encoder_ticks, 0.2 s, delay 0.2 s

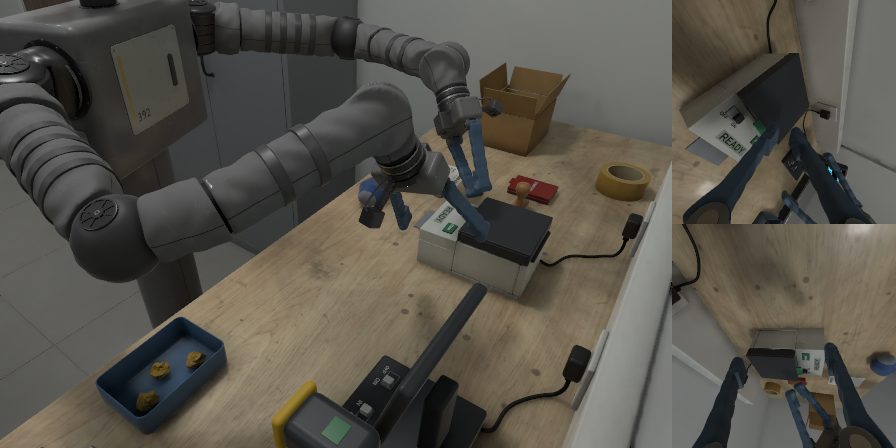R joints 76 32 -65 85 -129 88 127, 679 -85 174, 34 41 -85, -93 28 -24, 121. L joints 81 35 -80 79 -102 55 -120, 723 75 162, 42 -59 -68, 40 -56 73, 17. Camera 733 -728 617, -28 77 -58, 94 33 -1
2916,2410,1303,3020,583,3044,3490,121,2964,2450,1139,2951,889,2677,680,17

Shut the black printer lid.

2916,2409,1303,3018,583,3044,3489,124,3050,2563,1162,3057,927,2785,662,73
